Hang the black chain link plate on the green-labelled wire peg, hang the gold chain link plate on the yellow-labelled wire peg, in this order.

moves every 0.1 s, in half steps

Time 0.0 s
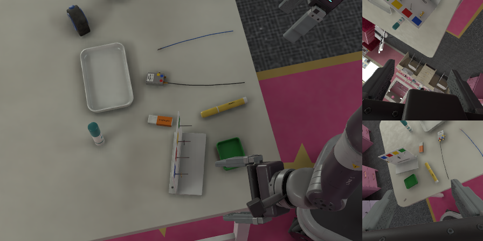C565 R539782434437573473500535594094e603677449 L504786341426565519513542410094e565683342

R502498501 L502498501500500500460
L503500503503496499460
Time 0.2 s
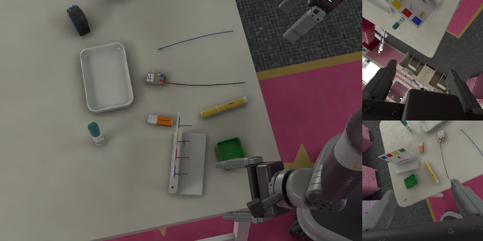C565 R539782434437573473500534594094e603677449 L504786341427565519513542410073e565683342

L504502508508492496460
L505508517520482492466
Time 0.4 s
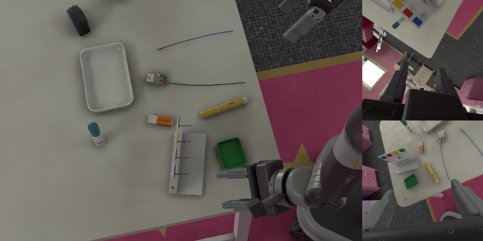C565 R539782434437573473500534594094e603677449 L504787342427566519518545413034e565683343

L506514525530470488500
L508520537540460485500
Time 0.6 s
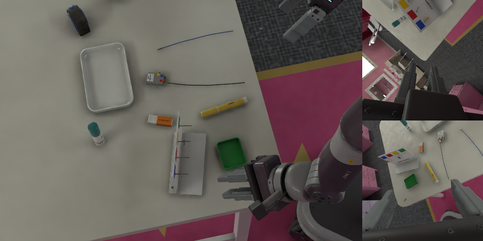C565 R539782434437573473500534594094e603677449 L504789345428567518531555422024e563683344

L506526547545452482500
L507532551547448481500
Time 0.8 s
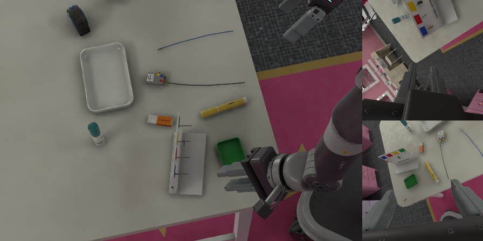C565 R539782434437573473500534594094e603677449 L505791349429568517544562435024e561684346

L508534554549448482500
L506536553549446484500
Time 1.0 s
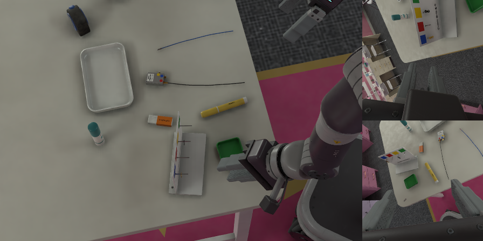C565 R539782434437573473500534594094e603677449 L505795355431570516559568457024e557686350

L504536553547446483500
L502538552547446483500
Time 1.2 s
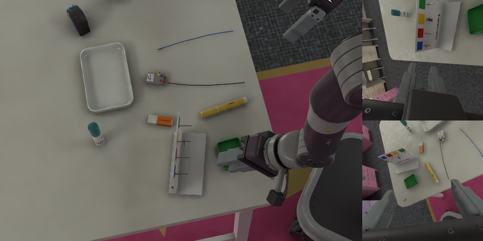C565 R539782434437573473500534594094e603677449 L505800362433573513572569489024e553689355

L502540552546444485500
L501542549546444485500
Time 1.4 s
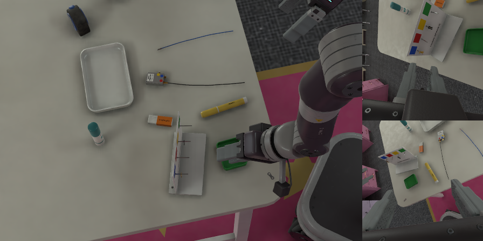C565 R539782434437573473500534594094e604677449 L505805367434574512575564516024e550692360

L498542546546444485500
L494544545546442485500
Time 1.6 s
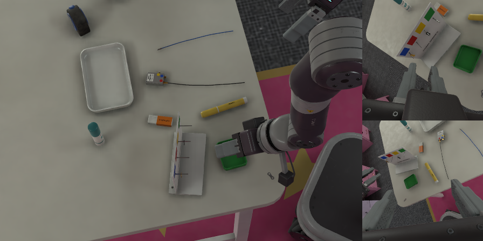C565 R539782434437573473500534594094e603677449 L504810372436576510572555542024e547696365

L493544542543442486500
L490546539543442488500
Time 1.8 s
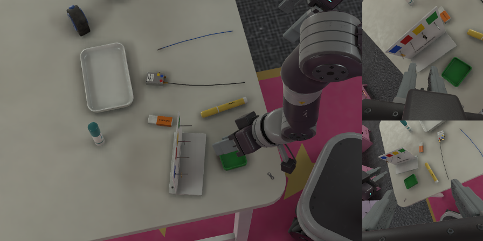C565 R539782434437573473500534594094e604677449 L503815376438578509563543565024e544700370

L487548536541442487500
L485546529538446489500
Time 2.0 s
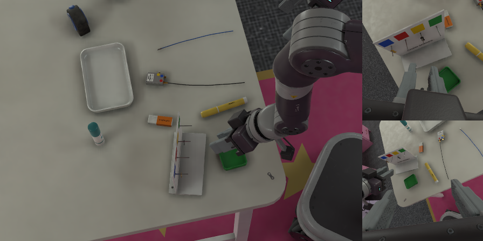C565 R539782434437573473500534594094e604677449 L501821380440580507548529583024e541705375

L483540522535450492500
L484536515531456492500
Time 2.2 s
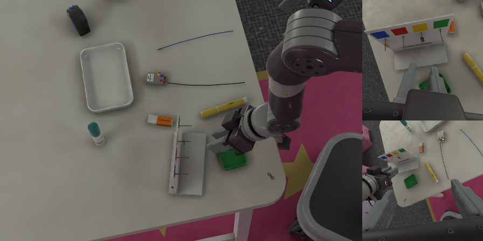C565 R539782434437573473500534594094e604677449 L499825382441581506533517593024e539709377

L486532510526462493500
L489526507521470495500
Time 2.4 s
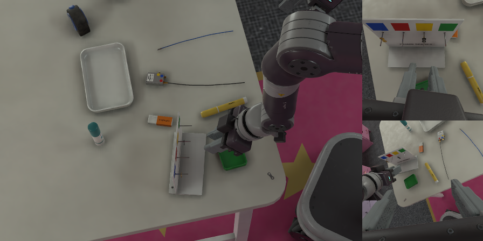C565 R539782434437573473500534594094e604677449 L497829383443582505520508598024e538712379

L490518503516476497500
L493512502511482498500
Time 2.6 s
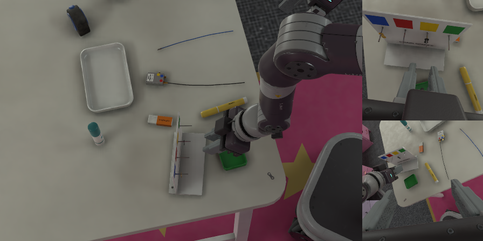C565 R539782434437573473500534594094e604677449 L496831383443582505512503599024e537714379

L496506500507490498500
L499502502503496499500
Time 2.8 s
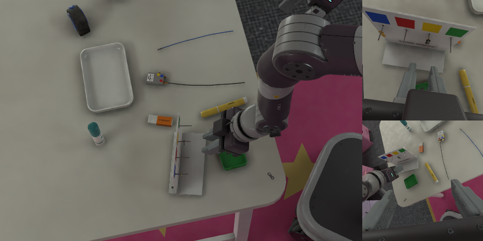C565 R539782434437573473500534594094e604677449 L495832383443582505509501600024e537715379

hold
L502498501
L503498499500500500500
hold
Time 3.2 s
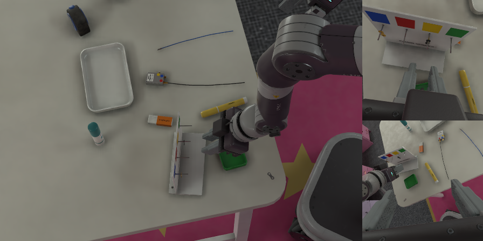C565 R539782434437573473500535594094e604677449 L495832383444582505509500600024e536715379

L497500501
L489504502
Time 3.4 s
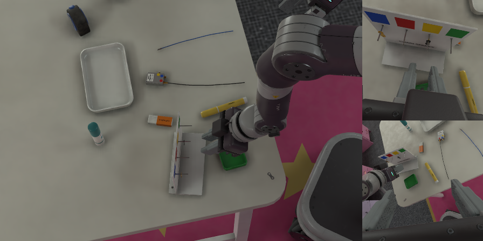C565 R539782434437573473500534594094e604677449 L495832383444582505509500600024e536715379

L477508504
L466510505501500498500
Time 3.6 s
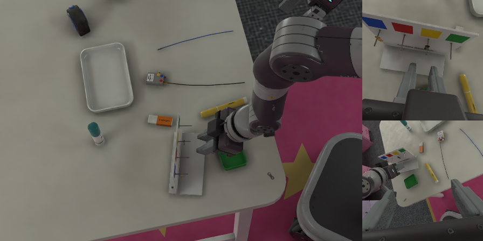C565 R539782434437573473500534594094e604677449 L492834384444583505509500600024e535717379

L464510506
L466506505
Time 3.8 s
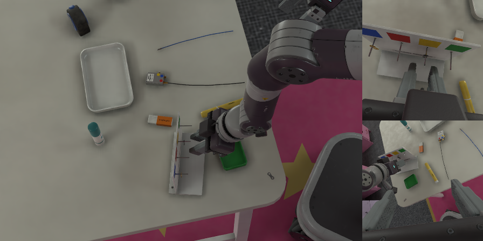C565 R539782434437573473500534594094e604677449 L487835384444583505509500600024e534718379

L473502503
L482500502
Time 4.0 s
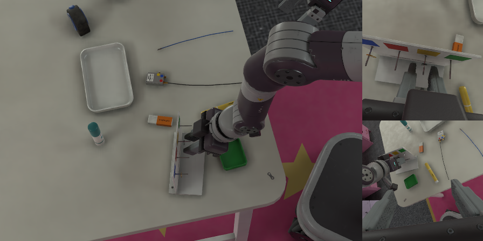C565 R539782434437573473500534594094e604677449 L485835384444583505509500600024e533720379

L493498502
hold
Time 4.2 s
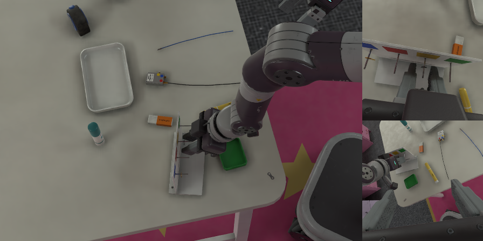C565 R539782434437573473500534594094e604677449 L484836384445583505509500600024e533720379

L500498500
hold
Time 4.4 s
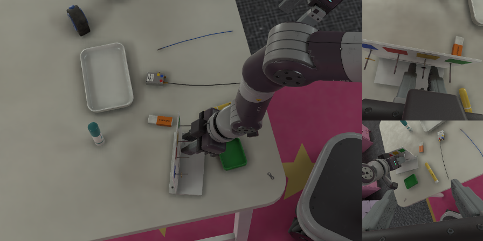C565 R539782434437573473500534594094e604677449 L483836384444583505509500600024e533720379

hold
hold
L504496501
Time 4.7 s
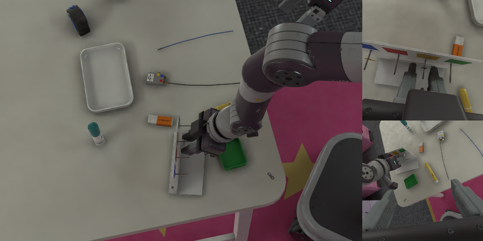C565 R539782434437573473500534594094e604677449 L483836384444583505509500600024e533720379

L506494502
hold
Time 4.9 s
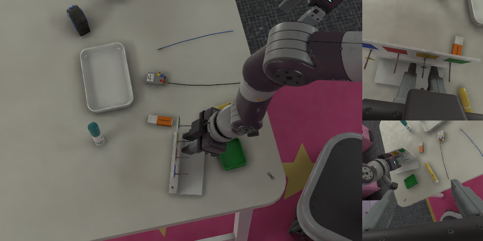C565 R539782434437573473500534594094e604677449 L484835385444583505509500600024e533720379

hold
L503498499500500500497
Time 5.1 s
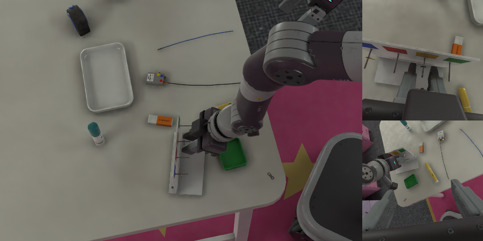C565 R539782434437573473500534594094e604677449 L484835385444583505509500600022e533720379

L501500498500500500497
L498500499500500500497
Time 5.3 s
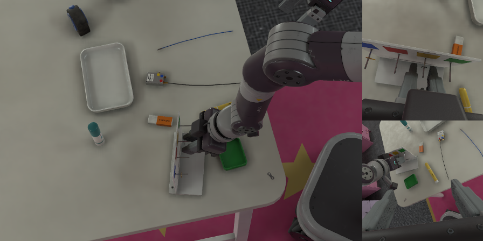C565 R539782434437573473500534594094e604677449 L484835384445583505509500600018e533720379

hold
L502498501500500500497
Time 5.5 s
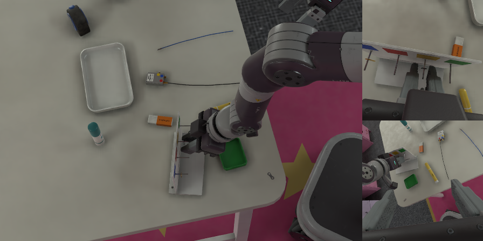C565 R539782434437573473500534594094e604677449 L483835384444583505509500600015e533720379

hold
L503498499500500500497
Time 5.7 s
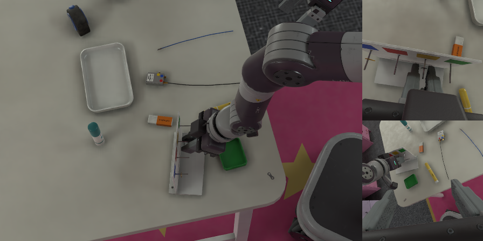C565 R539782434437573473500534594094e604677449 L483836384445583505509500600015e533720379

hold
L502498501500500500512
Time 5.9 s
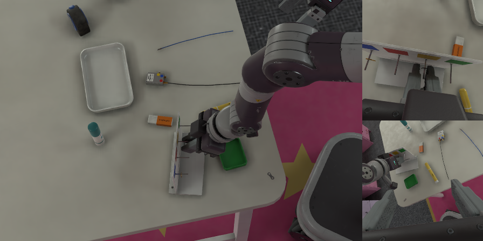C565 R539782434437573473500534594094e604677449 L483836384445583505509500600012e533720379

hold
hold
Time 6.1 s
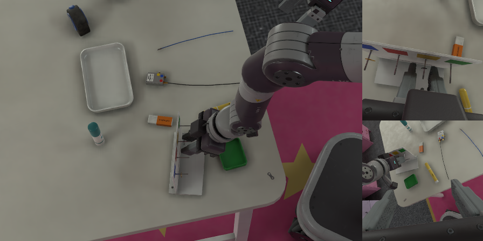C565 R539782434437573473500534594094e604677449 L483836384445583505509500600024e533720379

hold
L502496501500500500497
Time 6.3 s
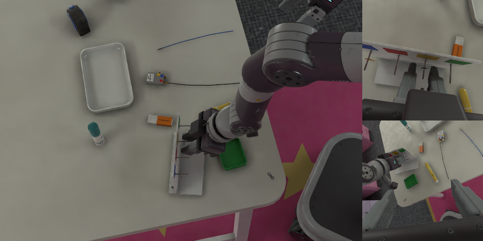C565 R539782434437573473500534594094e604677449 L483836384445583505509500600022e533720379

L502496501500500500497
L503498499500500500497
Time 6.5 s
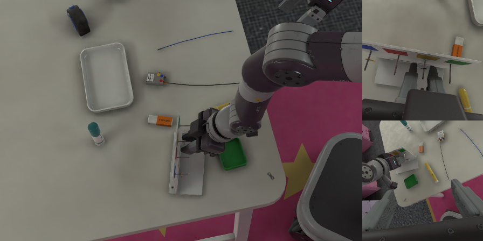C565 R539782434437573473500534594094e604677449 L483835384445583505509500600018e533720379

hold
L502498501500500500497
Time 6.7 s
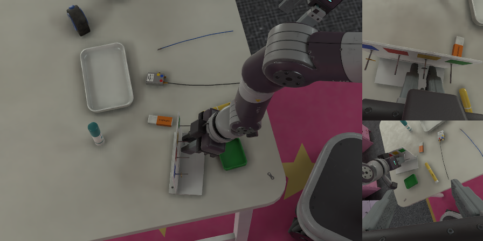C565 R539782434437573473500534594094e604677449 L483836384445583505509500600015e533720379

hold
L502498501499500502497
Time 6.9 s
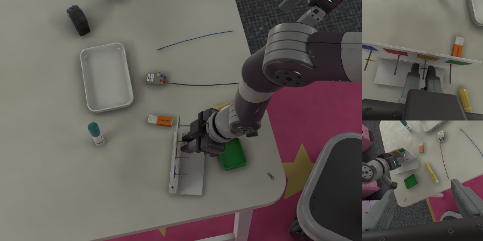C565 R539782434437573473500534594094e604677449 L483835384445583505509500600012e533720379

hold
L504498501500500500497
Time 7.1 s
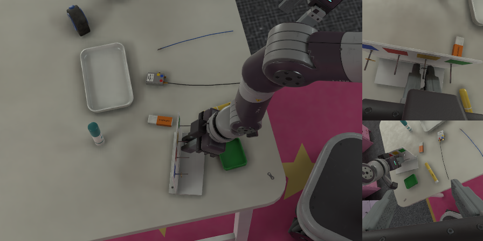C565 R539782434437573473500534594094e604677449 L483836384444583505509500600008e533720379

hold
L502496501500500500497
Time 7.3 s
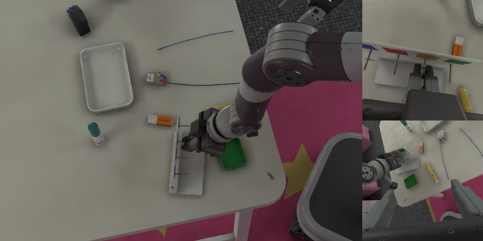C565 R539782434437573473500534594094e604677449 L483836384445583505509500600008e533720379

hold
L503498499
hold
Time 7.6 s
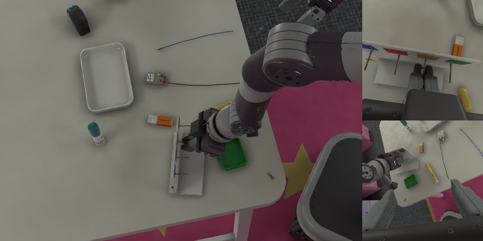C565 R539782434437573473500534594094e604677449 L483835384445583505509500600007e533720379

hold
L508496501
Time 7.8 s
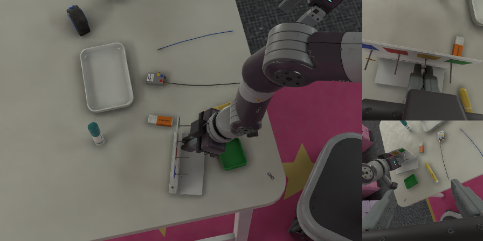C565 R539782434437573473500534594094e604677449 L483835384445583505509500600007e533720379

L513494500
L518494498
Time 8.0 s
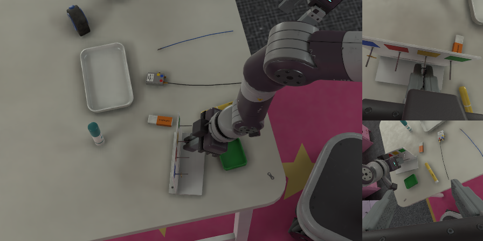C565 R539782434437573473500534594094e604677449 L485835384445583505509500600007e533719379

L522494498
L524494498
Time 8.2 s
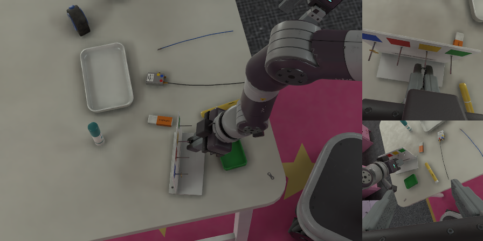C565 R539782434437573473500535594094e604677449 L487835384445583505509500600007e534719379

L523494502
L524496511
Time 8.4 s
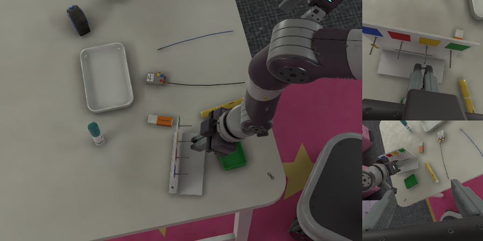C565 R539782434437573473500534594094e604677449 L489834384445583505509500600007e534718379

L521496523
L514496531
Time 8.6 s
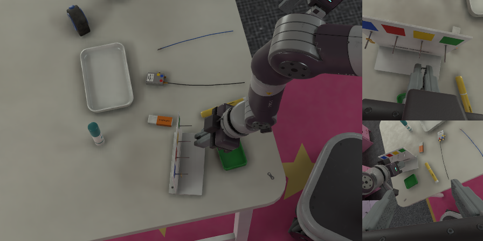C565 R539782434437573473500534594094e604677449 L491834387445583505509500600007e535717381

L507498534
L500500534
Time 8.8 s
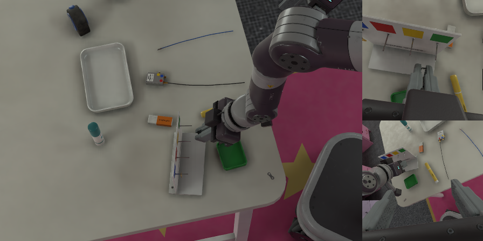C565 R539782434437573473500534594094e604677449 L491834391445583505509500600007e536717384

L494500528
L489498517
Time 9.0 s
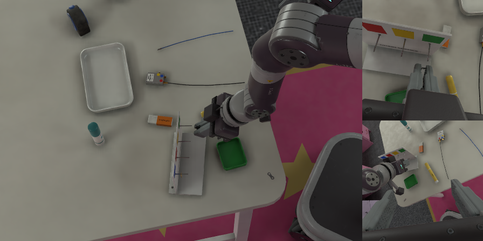C565 R539782434437573473500534594094e604677449 L490834393445583505509500600007e536718387

L491498507
L497500501
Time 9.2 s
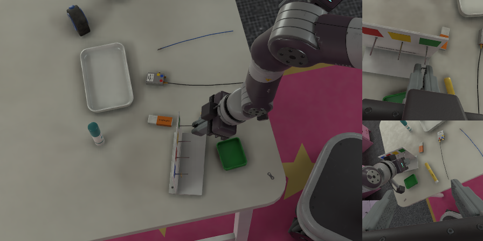C565 R539782434437573473500534594094e604677449 L489834394445583505509500600007e536718387

hold
L502498501
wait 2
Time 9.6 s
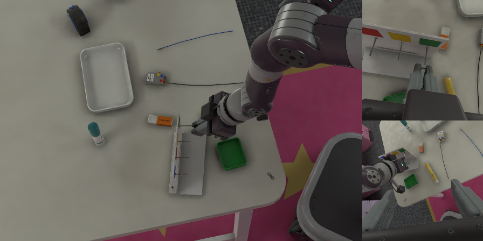C565 R539782434437573473500534594094e604677449 L489834394445583505509500600007e536718387

L497498501
L496498500
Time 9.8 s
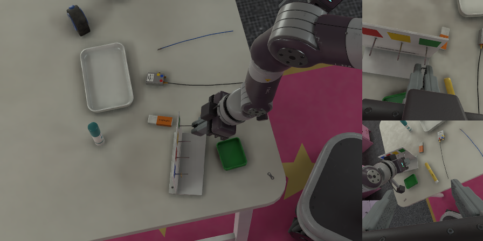C565 R539782434437573473500535594094e604677449 L489834394445583505509500600007e536718387

L494498500
L491498501
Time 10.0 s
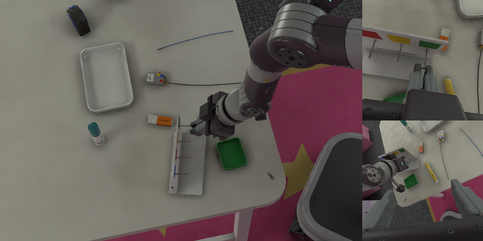C565 R539782434437573473500535594094e604677449 L488835394445583505509500600007e536719387

L489500502
L487502501
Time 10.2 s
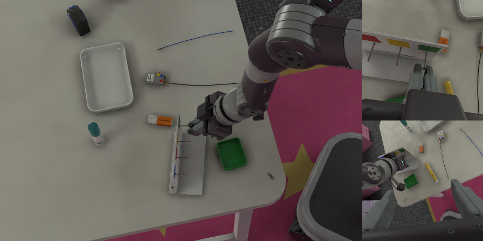C565 R539782434437573473500534594094e604677449 L487835394445583505509500600007e535719387

L489500502
L491500501
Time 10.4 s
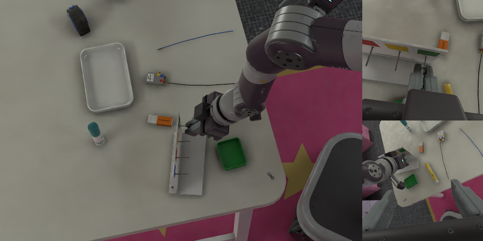C565 R539782434437573473500534594094e604677449 L485835394445583505509500600007e535720387

L496498500
hold
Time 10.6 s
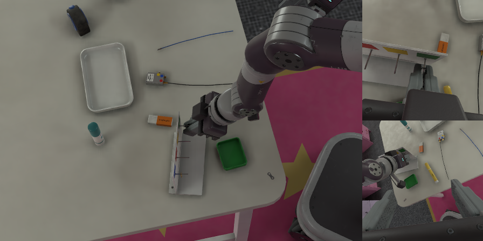C565 R539782434437573473500534594094e604677449 L484835394445583505509500600007e534720387

hold
hold
L502498501500500500517
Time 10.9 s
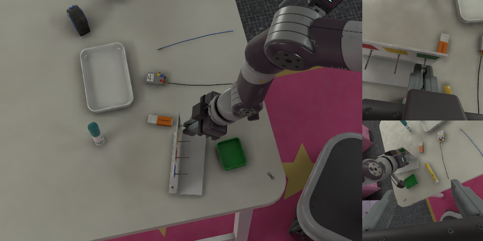C565 R539782434437573473500534594094e604677449 L484835394445583505509500600007e534720387

hold
hold
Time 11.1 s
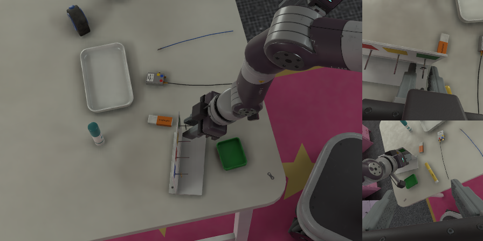C565 R539782434437573473500535594094e604677449 L484835394445583505509500600024e534720387

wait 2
L503498499
hold
